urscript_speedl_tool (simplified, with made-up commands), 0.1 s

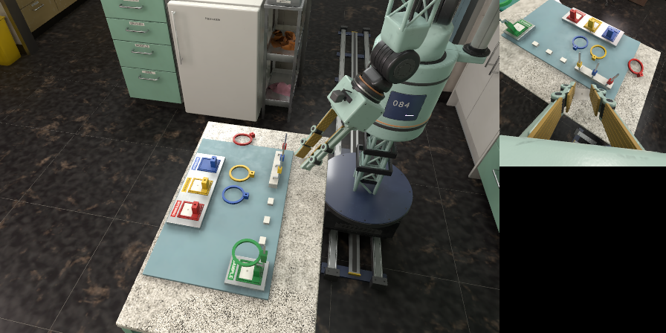R 163 703 701, -53 84 -13, -22 0 97, 39. Base. Camera 788, 0 73 69, 100 0 0

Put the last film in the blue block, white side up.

speedl(in_tool([0.197, 0.003, -0.112, -0.11, -0.01, 0.18]), a=5)
rq_move(203)
set_base([0.000, 0.000, 0.00])
